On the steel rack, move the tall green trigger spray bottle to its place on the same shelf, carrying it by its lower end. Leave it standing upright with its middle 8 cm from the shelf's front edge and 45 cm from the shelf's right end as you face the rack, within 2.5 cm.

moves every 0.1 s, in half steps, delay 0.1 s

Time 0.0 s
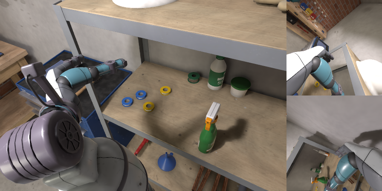C546 R566607226478513597593533516119t521486652i530630654m506630655e513686117 L470570349556515582582476449119t521513652i530370654m506370654e490666293

hold
L508512498t500497501i500503501m500504500
L520528497499500503500t500493501i500507501m500507500
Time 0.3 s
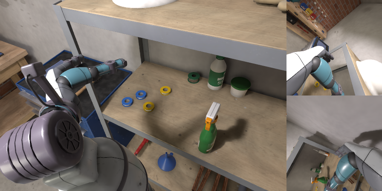C546 R566607226478513597593533516119t521486652i530630654m506630655e513686117 L470570349556515582582475449119t521513652i530370654m506370654e490666293

L534548493497502507500t500490501i500510501m500510500
L542562493495502508500t500494500i500510500m500510500e475564466
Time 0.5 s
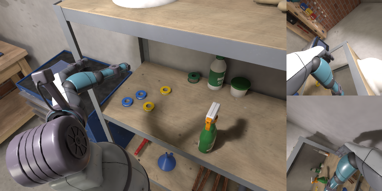C546 R566607226478513597593534516119t521486652i530630654m506630655e513686117 L473574348556516582582477449112t522508653i530376655m506375654e489670291

L550574490495502510500t500495500i500503500m500505500e465574463
L555582490495502510500t500499500i500499500m500501500e461578456
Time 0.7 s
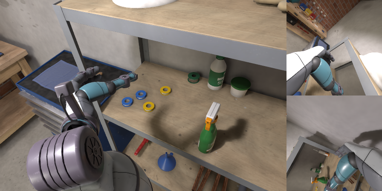C546 R566607226478513597593534516119t521486652i530630654m506630655e513686117 L478581347556520581583478448101t522504653i530383655m506382654e486677287

L559588489493504511500t500487501i500506501m500504500e460576450
L561588488492504514500t500498500i500501500m500502500e460570450
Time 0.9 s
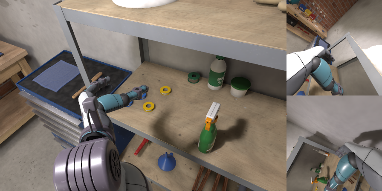C546 R566607226478513597593534516119t521486652i530630654m506630655e513686117 L484590346555523580583480448100t522502653i530381655m506382654e482685283

L561588488492504514500t500495500i500502500m500502500e459562452
L561588488492504514500t500504499i500498499m500499500e458556455
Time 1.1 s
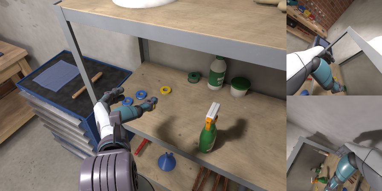C546 R566607226478513597593533516119t521486652i530630654m506630655e513686117 L490600345555529578583484447092t522497654i530385655m506384654e477693277

L559588489492504514500e459550457
L559588489491504515500e462544457
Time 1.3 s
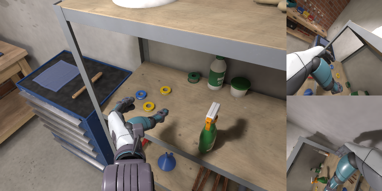C546 R566607226478513597593534516119t521486652i530630654m506630655e513686117 L497610343554533577584486447094t522498653i530384655m506384654e472699272

L562588490491506515500e466538460
L562586490491506515500e471532464
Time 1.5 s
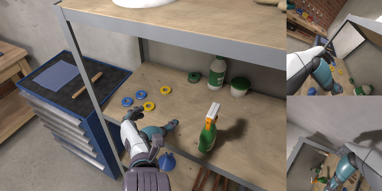C546 R566607226478513597593533516119t521486652i530630654m506630655e513686117 L503620342553539575584489446096t522500653i530384655m506384654e468704268

L559586489491506515500e473528467
L558584491492504517500e478522471
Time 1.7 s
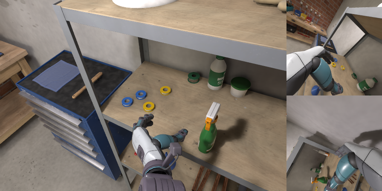C546 R566607226478513597593534516119t521486652i530630654m506630655e513686117 L510630341552544573583492445096t522500653i530384655m506384654e465708264

L554574493491504515500e483516475
L549566496491504515500
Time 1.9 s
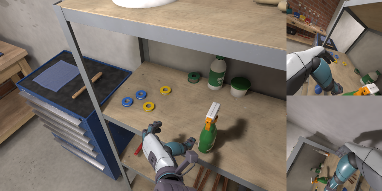C546 R566607226478513597593533516119t521486652i530630654m506630655e513686117 L516639340550550571583496444096t522500653i530384655m506384654e462711261

L539552499493504511500
L533546501495504510500
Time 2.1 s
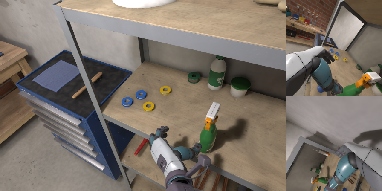C546 R566606226478513597593533516119t521486652i530630654m506630655e513686117 L520644339549553569582498443096t522500653i530383655m506384654e461712259

L522528501
L509510499498502501500
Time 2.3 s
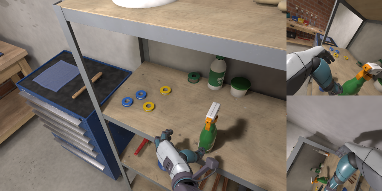C546 R566607226478513597593534516119t521486652i530630654m506630655e513686117 L524650339547557567582500442096t522500653i530384655m506384654e460712257

L502502499
hold
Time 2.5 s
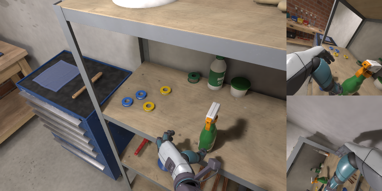C546 R566607226478513597593533516119t521486652i530630654m506630655e513686117 L525651339548557567581500442096t522500653i530384655m506384654e460712257

Lt500498500i500501500
L510508505t500494500i500504500m500504500
L529520513t500493500i500505500m500505500
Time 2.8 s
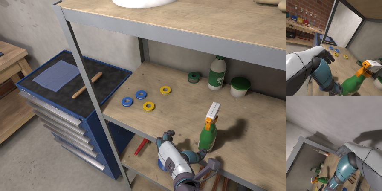C546 R566607226478513597593533516119t521486652i530630654m506630655e513686117 L525651339548557567581500442095t522500653i530384655m506384654e460712256

L546536518500498500500t500493500i500505500m500505500e506496506
L559546523500496500500i500505500m500505500e509494506
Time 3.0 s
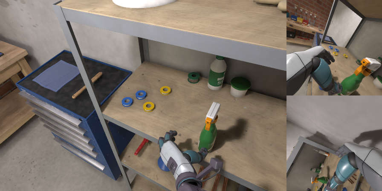C546 R565607226478513597593533516119t521486652i530630654m506630655e513686117 L527653341548557567581500442088t522495653i530387655m506387654e460712256

L562550528500496500500i500505500m500505500e510492505
L558546530t500494500m500502500e513490506
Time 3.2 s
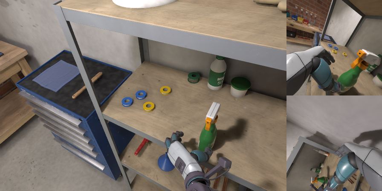C546 R566607226478513597593534516119t521486652i530630654m506630655e513686117 L533658343547557567582500443082t522492653i530390654m506389654e461712257

L549542531500498500500t500485500i500509500m500504500e512490509
L539534530t500501500i500501500m500501500e511492510
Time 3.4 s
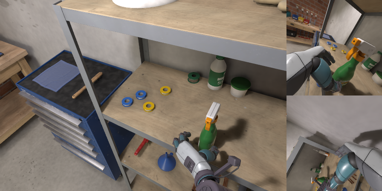C546 R566607226478513597593533516119t521486652i530630654m506630655e513686117 L540663346546558568583500444077t522490653i530393654m506392654e463711258

L528524527e507492512
L521518522i500496500
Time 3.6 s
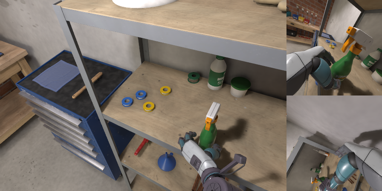C546 R566607226478513597593533516119t521486652i530630654m506630655e513686117 L544667350545558568583500445067t522483653i530397655m506394654e464710259

L512510516
hold
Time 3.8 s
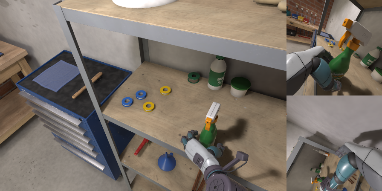C546 R566607226478513597593533516119t521486652i530630654m506630655e513686117 L547669352545558568583500445076t522490653i530394655m506393654e465709260

hold
hold
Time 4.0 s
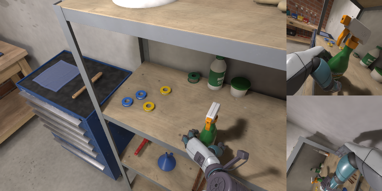C546 R566607226478513597593533516119t521486652i530630654m506630655e513686117 L547669353545558568583500445077t522491653i530394655m506393654e465709260

hold
Lt500496500i500502500m500502500
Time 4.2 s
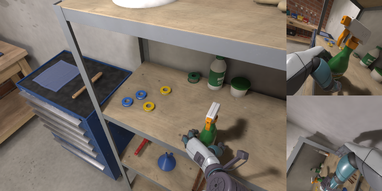C546 R566607226478513597593533516119t521486652i530630654m506630655e513686117 L547669353545557568583500445077t522491653i530394655m506393654e465709260

Lt500493500i500505500m500505500
Li500505500
Lt500495500i500505500m500505500
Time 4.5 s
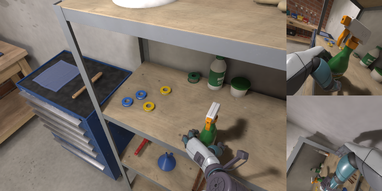C546 R566607226478513597593534516119t521486652i530630654m506630655e513686117 L547669353545558568583500445072t522488653i530396655m506395654e465709260

Lt500496500i500505500m500505500
Lt500496500i500505500m500505500
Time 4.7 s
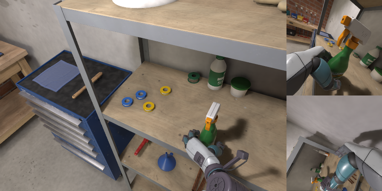C546 R566607226478513597593533516119t521486652i530630654m506630655e513686117 L547669353545558568583500445065t522484653i530399655m506398654e465709260

Lt500496500i500505500m500505500
Lt500496500i500505500m500505500
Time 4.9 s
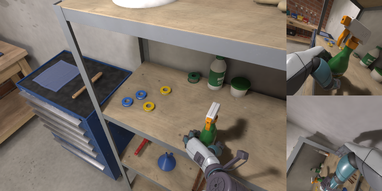C546 R566607226478513597593533516119t521486652i530630654m506630655e513686117 L547669353545557568583500445060t522482653i530402655m506402655e465709260

Lt500496500i500505500m500505500
Li500505500m500505500
